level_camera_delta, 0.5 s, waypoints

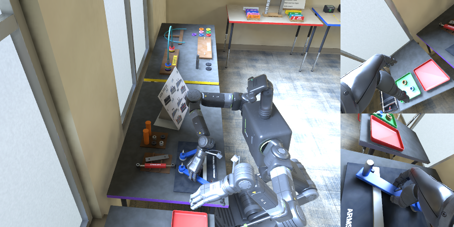R 151 1278 980, 0 100 -1, -63 0 -77, 25, tips 14 23 125, 23 63 125, 6 63 126, -10 43 56, -22 42 51. L 151 941 601, 0 100 0, 99 0 -10, 96, tips 15 12 123, 21 -106 124, 4 -106 125, -13 -107 122, -28 -104 102. Base. Camera 1313, 0 63 77, 100 0 0

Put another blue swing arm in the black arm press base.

R499476500500500500519t501493499i500512500m500512500r500498504l500498504 L500500500 B500500500
